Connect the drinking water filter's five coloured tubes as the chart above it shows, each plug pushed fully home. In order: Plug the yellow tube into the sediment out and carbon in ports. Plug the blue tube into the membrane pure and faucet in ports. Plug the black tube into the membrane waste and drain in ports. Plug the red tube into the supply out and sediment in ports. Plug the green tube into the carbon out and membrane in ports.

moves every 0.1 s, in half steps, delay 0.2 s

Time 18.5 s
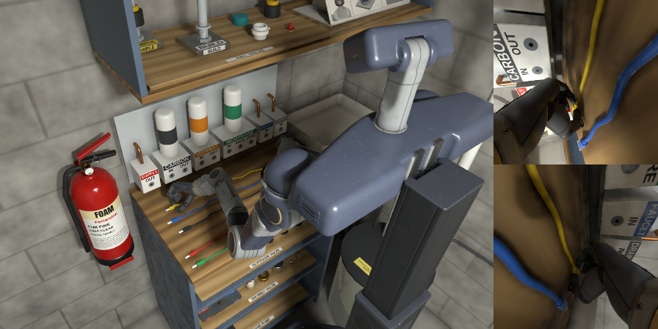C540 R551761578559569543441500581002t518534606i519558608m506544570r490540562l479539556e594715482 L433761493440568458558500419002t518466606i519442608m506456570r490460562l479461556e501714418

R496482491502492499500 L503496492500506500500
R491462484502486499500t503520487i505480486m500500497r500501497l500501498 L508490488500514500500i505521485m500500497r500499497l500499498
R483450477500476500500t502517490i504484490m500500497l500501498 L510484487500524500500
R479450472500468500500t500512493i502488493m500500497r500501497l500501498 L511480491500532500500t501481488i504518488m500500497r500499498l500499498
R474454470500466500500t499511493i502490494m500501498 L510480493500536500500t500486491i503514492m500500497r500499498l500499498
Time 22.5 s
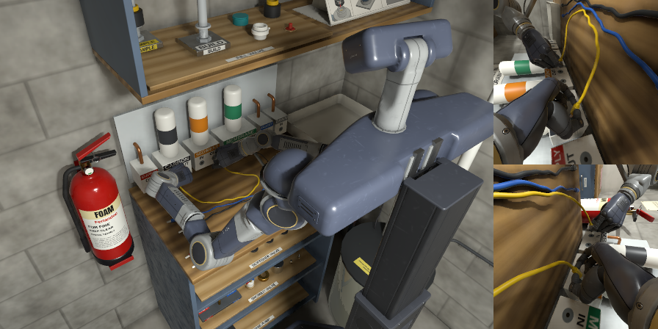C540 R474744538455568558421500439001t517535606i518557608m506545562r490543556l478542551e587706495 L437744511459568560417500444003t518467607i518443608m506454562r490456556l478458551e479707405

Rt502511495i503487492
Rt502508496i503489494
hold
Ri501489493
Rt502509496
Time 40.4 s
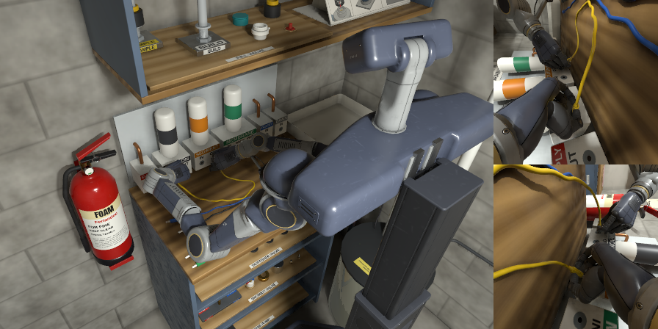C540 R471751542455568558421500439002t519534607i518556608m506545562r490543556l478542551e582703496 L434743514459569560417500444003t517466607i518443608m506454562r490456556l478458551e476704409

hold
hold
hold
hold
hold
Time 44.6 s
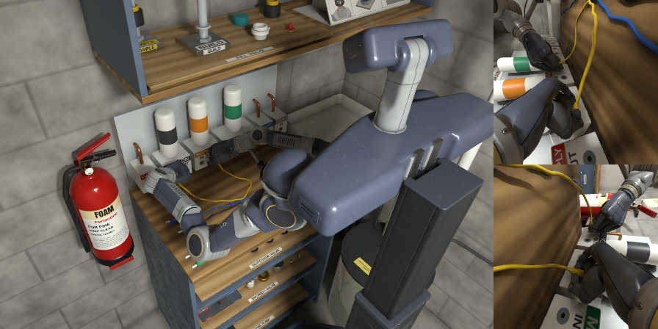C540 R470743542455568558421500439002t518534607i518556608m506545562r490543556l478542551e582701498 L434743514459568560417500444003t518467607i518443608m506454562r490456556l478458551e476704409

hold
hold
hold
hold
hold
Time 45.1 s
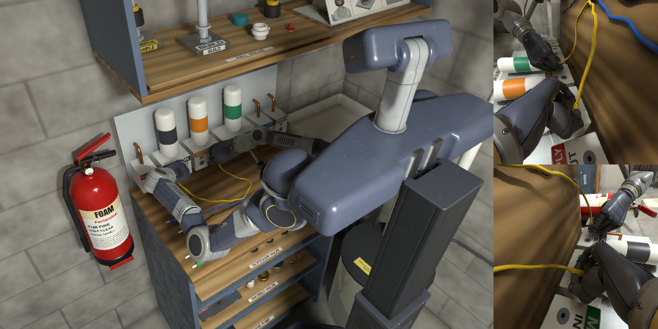C540 R470743542455568558421500439002t518534607i518556608m506545562r490543556l478542551e582701498 L434743514459568560417500444003t518467607i518443608m506454562r490456556l478458551e476704409

hold
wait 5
R505498496
R508502492
R509528496
R507548501
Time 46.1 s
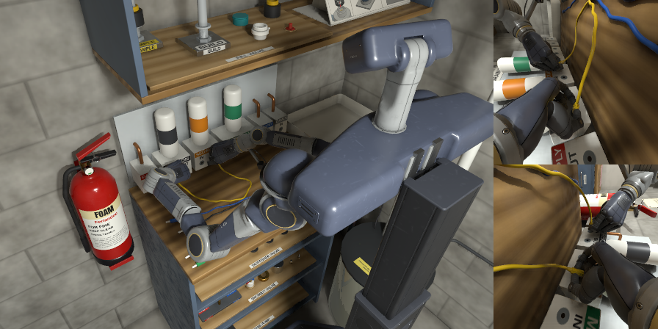C540 R470744542455568558421500439002t518534607i518556608m506545562r490543556l478542551e582702498 L434743514459568560417500444003t518467607i518443608m506454562r490456556l478458551e476704409

R507536501
hold
R504500498
hold
hold
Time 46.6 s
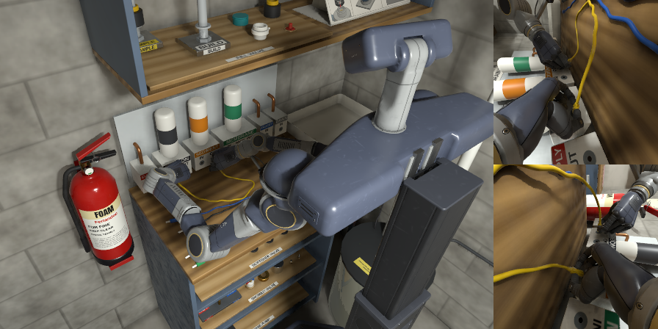C540 R471751542455568558421500439002t518534607i518556608m506545562r490543556l478542551e582703496 L434743514459568560417500444003t518467607i519443608m506454562r490456556l478458551e476704409

hold
hold
hold
R513506484t501508496i502492496
R522516471t501511495i502490495
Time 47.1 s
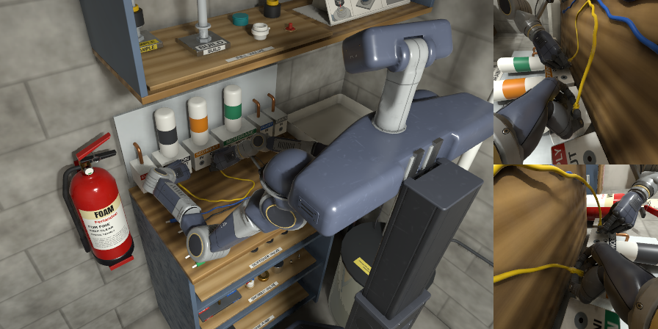C540 R471751542455568558421500439002t518534607i518556608m506545562r490543556l478542551e582703496 L434743514459568560417500444003t518467607i519443608m506454562r490456556l478458551e476704409

R523528473t501511494i502489494
R515536480e509510492
R512536486
R508526492
R505512496t504512494i503487492
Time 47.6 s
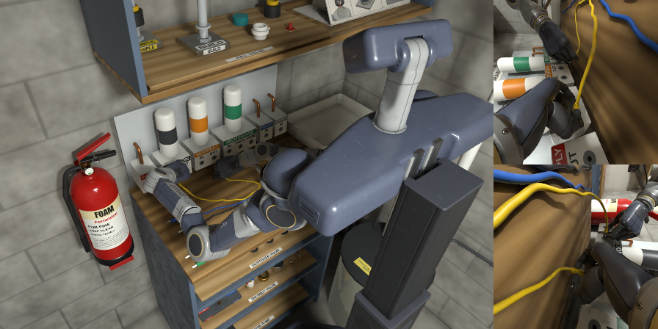C540 R475759536456568558421500439001t516535606i519556608m506545562r490543556l478542551e586707493 L434743514459568560417500444003t518467607i519443608m506454562r490456556l478458551e476704409

R504502498t504509497i502491495
hold
R502498499t501508497i501493496
Rt501509495i501491494
Rt502511493i502489492
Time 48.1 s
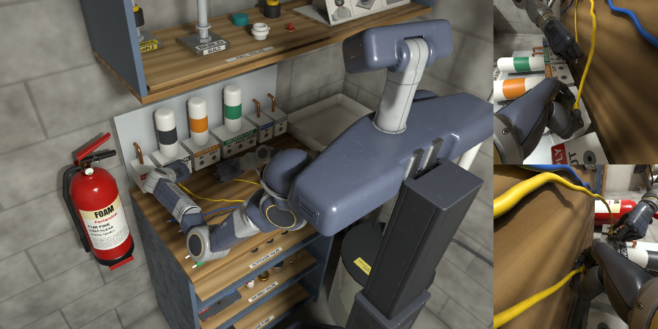C540 R475761536455568558421500439000t518540604i521550606m506545562r490543556l478542551e586708492 L434743514459568560417500444003t518467607i519443608m506454562r490456556l478458551e476704409

hold
Rt502513493i502487492
hold
Ri503488492
Rt501506496i501495495m500499503r500499502l500499501
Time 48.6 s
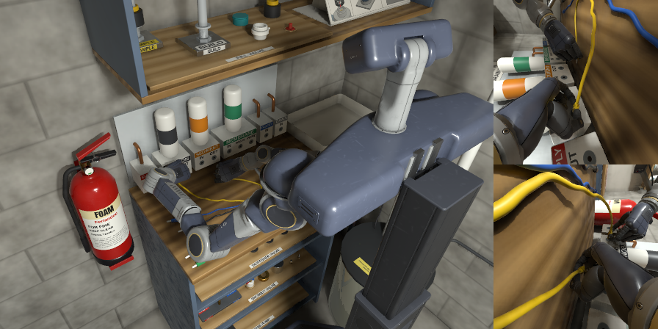C540 R475761536455568558421500439000t517540605i520550607m506545562r490543556l478542551e586708492 L434743514459568560417500444003t518467607i519443608m506454562r490456556l478458551e476704409

R502496499t501495500i499508499m500499507r500499504l501498505
Rt500489502i498516501m500498509r500498508
Rt500487503i498517501m500500510r500498507l501498506
Rt499490503i498511500m500500507
Rt500496500i500503500r500500502
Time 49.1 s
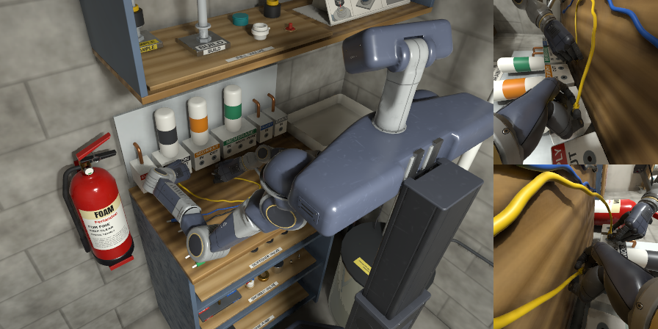C540 R475760536455568558421500439011t517529607i518566608m506543573r490541564l479539557e586707492 L434743514459568560417500444003t518467607i519443608m506454562r490456556l478458551e476704409

Ri500499500r500500501l500500502
Rl500500501
R504498498499496498500
R502500499499484498500
R499500503500474500500 Lt500488493
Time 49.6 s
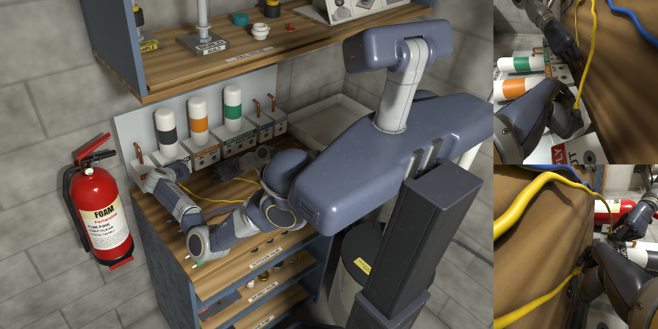C540 R475761536455568558421500438014t517526606i517567608m506543575r490541566l478539560e586707493 L434743514459568560417500444003t518467607i519443608m506454562r490456556l478458551e476704409

R497498503500468500500
R499498503500468500500
R500498504500468500500
R499500503498470501500
R500500500499482503500
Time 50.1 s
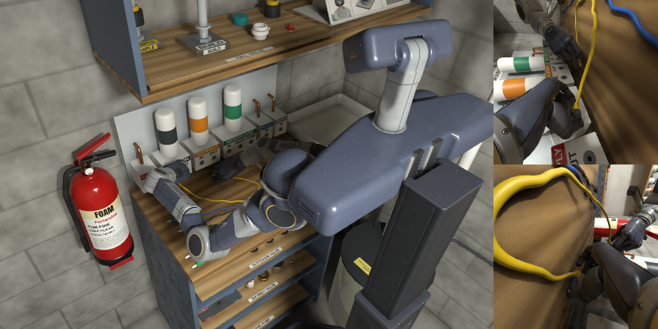C540 R474761536441568543442501419013t517527606i517567608m506543575r490541566l478539560e578700497 L434743514459568560417500444003t518467607i519443608m506454562r490456556l478458551e476704409

R501504497
hold
hold
Rt501501501
R503500501
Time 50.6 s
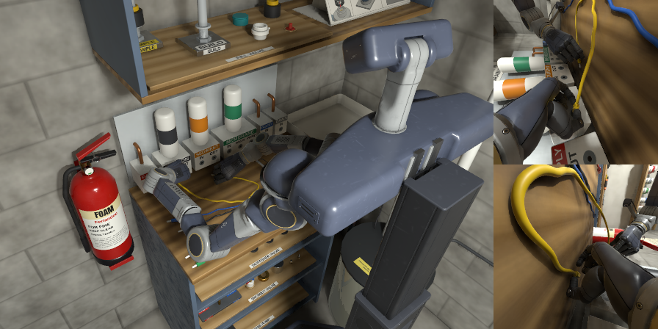C540 R473761536437568538448499414013t517527606i517567607m506543575r490541566l478539560e573696498 L434743514459568560417500444003t518467607i519443608m506454562r490456556l478458551e476704409

R500498504
R494500507i500500501
R491500504
R495502498t501499501
hold
Rt501499501i500501500
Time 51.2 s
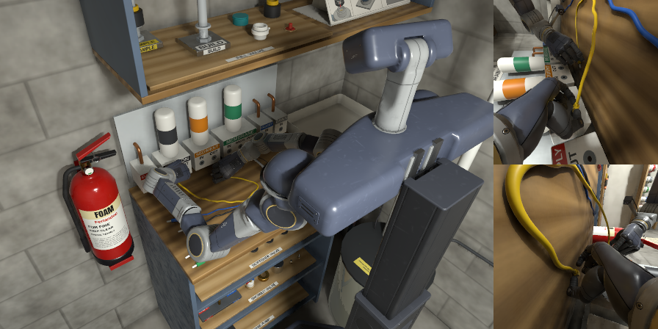C540 R471761538437568538448499414012t517528606i517566608m506543575r490541566l478539560e568691499 L434743514459568560417500444003t518467607i519443608m506454562r490456556l478458551e476704409

hold
hold
R507504497t501504500i501495500
R512504497t501505500
hold
Ri500495500
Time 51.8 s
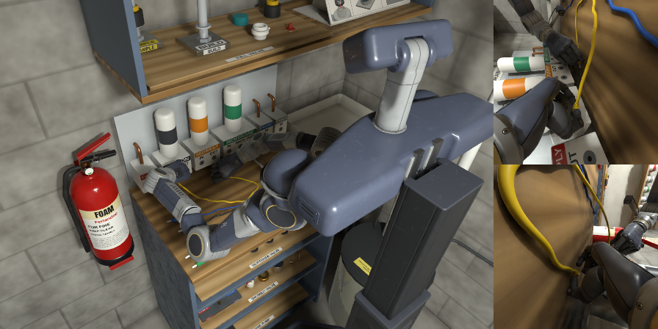C540 R471761538437568538448499414008t517530606i518564608m506543575r490541566l478539560e568692499 L434743514459568560417500444003t518467607i519443608m506454562r490456556l478458551e476704409

Ri500495500
Rt500502500i500495500
R508504499t501501499i501497498m500500499
Rt501510495i502489494m500500497r500500498l501500498
Rt503517490i504482489r500500497
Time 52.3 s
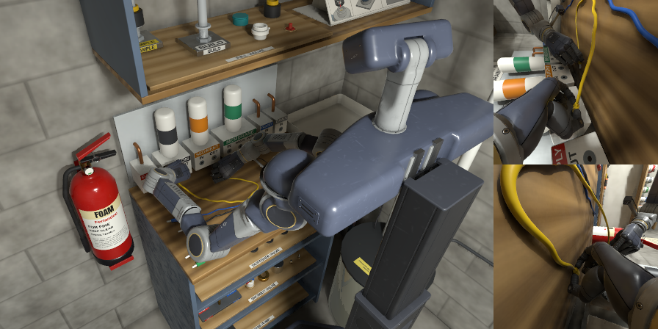C540 R471761537437568537449499414004t517533606i518561608m506543575r490541566l478539560e569692499 L434743514459568560417500444003t518467607i519443608m506454562r490456556l478458551e476704409

Rt503519489i504482488m500500497r500500497l501500497
Rt502520489i504480488m500500497r500500497
Rm500500497r500500497l501500497
Ri504480487m500500497r500500497
Rt502520487m500500497r500500497l500500498
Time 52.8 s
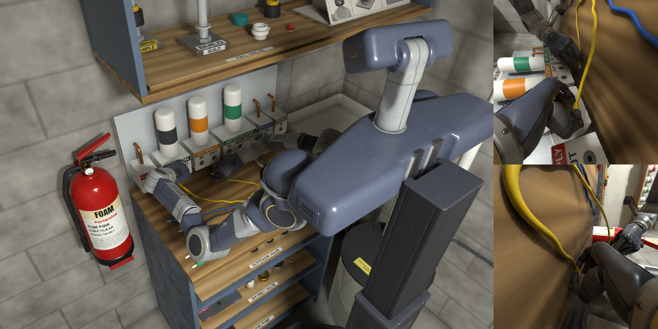C540 R471761537437568537449499414001t518535606i519559608m506543569r490540561l479539556e569692499 L434743514459568560417500444003t518467607i519443608m506454562r490456556l478458551e476704409

R508504499501502497500m500500497r500501497l500500498
R514498496501508497500
R517488488501514497500i504479486m500500497r500501498l500501498
R518478481500518500500
R516464482501524502500t502517490i503482488m500501498r499501498l500501499e563538495
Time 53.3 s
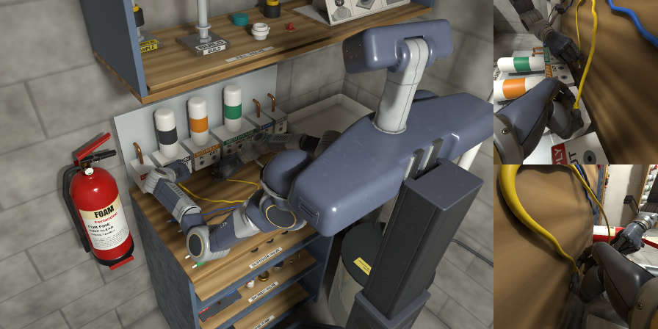C540 R473761537439569540445500416001t518536606i519559608m506543565r490541558l479539553e576699498 L434743514459568560417500444003t518467607i519443608m506454562r490456556l478458551e476704409

R513454486501530502500t502514492i503485490l500501499
R507448491501534502500t501509495i501489493m500501499
R502450499498534501500t501508496i501490494m500501499r500502499l500501499
R495458509498528501500t501508495i502490494
R490470517501522502500r500501500l500501500
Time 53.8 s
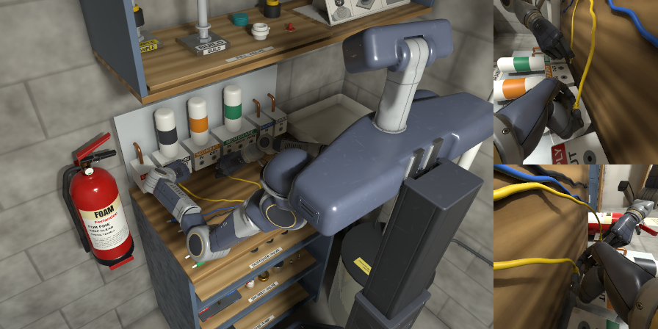C540 R476750535451568555425501433001t517535606i518559608m506545563r490542556l478541551e590706496 L434743514459568560417500444003t518467607i519443608m506454562r490456556l478458551e476704409

R492482512501514502500
R499492503
R502496499
hold
hold
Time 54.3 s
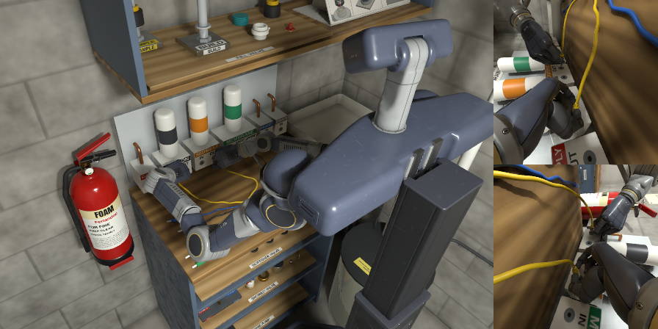C540 R474744538459568561417500444002t517535606i518558608m506545562r490543556l478542551e588705496 L434743514459568560417500444003t518467607i519443608m506454562r490456556l478458551e476704409

R498500501t501507497i501492495
R494498502t501506497i501493496
R493498503
R496498506t501505497i501494496
R496498506t501505498
R497498508
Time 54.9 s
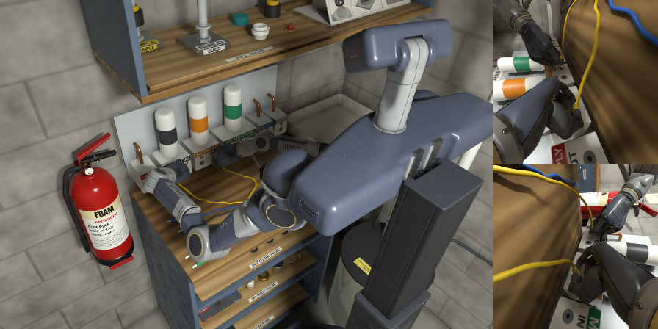C540 R472744539459568561417500444002t517534606i518558608m506545562r490543556l478542551e586704497 L434743514459568560417500444003t518467607i519443608m506454562r490456556l478458551e476704409

R498498510
R499496509i501495497
R500494511
R498496512t500507497i501493497
Rt500508496i501492496 Lt499487493i503513492
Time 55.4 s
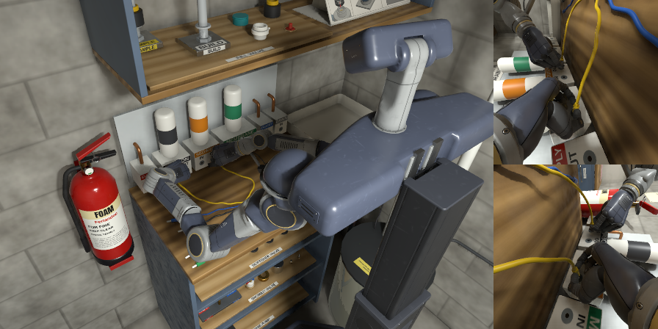C540 R472744541459568561417500444003t518534606i518558607m506545562r490543556l478542551e585702498 L434743514459568560417500444003t518467607i519443608m506454562r490456556l478458551e476704409

R500498504t501509496i502491495
Rt501510495i502489494
Rt501512494
Rt500510496i502490495 Lt499489494i502512493
R505498502t500504498i501496498 L502496499t500495498i501505498
